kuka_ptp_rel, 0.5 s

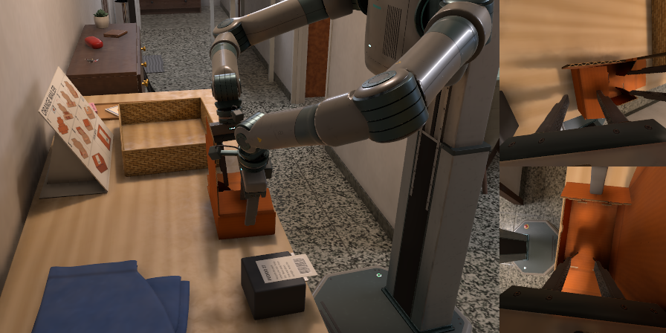R joints 66 28 -91 104 72 -72 -7, 510 -36 68, -6 21 -98, 99 -10 -9, 57. L joints 81 44 -111 106 89 -48 53, 537 155 91, -4 -37 -93, -10 -93 37, 68. Torso joints 802. Base. Camera 846 1262 788, -24 -86 -45, -96 27 0

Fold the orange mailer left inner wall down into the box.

R: PTP_REL {A1 0.08, A2 0.03, A3 0.05, A4 0.11, A5 0.08, A6 -0.08, A7 0.05}
R: GRIP(59.3)
L: PTP_REL {A1 -1.34, A2 -3.76, A3 -1.97, A4 -1.63, A5 -3.76, A6 1.57, A7 4.15}
L: GRIP(58.7)
SET_torso({t1 -1.2})
